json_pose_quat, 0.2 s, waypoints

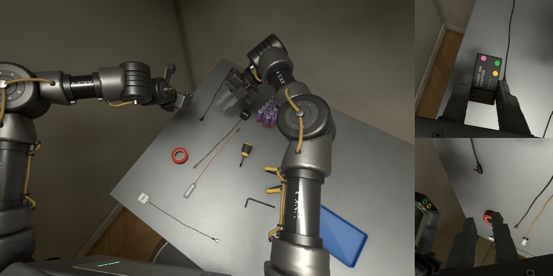R 643 -103 126, -28 64 -71, -30 -77 -57, 20. L 648 39 125, 47 -19 -87, -37 -93 0, 29. Base. Camera 206 -153 793, 41 12 -90, 12 -99 -7
{"right": {"position": [0.643, -0.103, 0.126], "rotation": [0.329, -0.921, 0.094, 0.188], "gripper": 0.020}, "left": {"position": [0.648, 0.039, 0.125], "rotation": [0.049, 0.948, -0.184, 0.255], "gripper": 0.029}, "base": [0.000, 0.000, 0.000]}

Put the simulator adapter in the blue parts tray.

{"left": {"gripper": 0.000}, "base": [0.000, 0.000, -0.005]}
